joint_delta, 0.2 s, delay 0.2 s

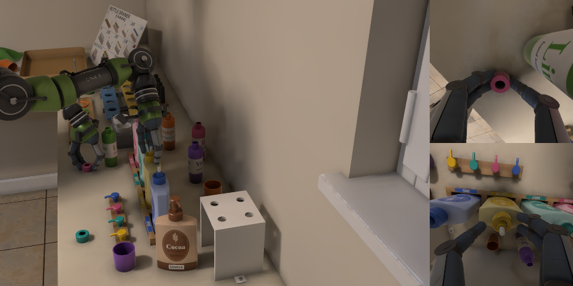R joints -24 27 69 -39 -102 -83, 594 -63 167, 0 2 -100, -19 98 2, 52, tips 0 -35 145, 12 33 146, -12 34 147. L joints 1 -12 91 28 -49 132, 424 188 18, -2 1 -100, 82 -57 -2, 25, tips 0 22 145, 12 -20 147, -12 -22 146. Torso joints 837. Base. Camera 431 -1274 812, 24 86 -45, 96 -27 0

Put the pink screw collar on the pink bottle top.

R501462655481458363501t500500500i500500500m500500500 L498492538485477527486t500490497i500509498m500507498 B500500500
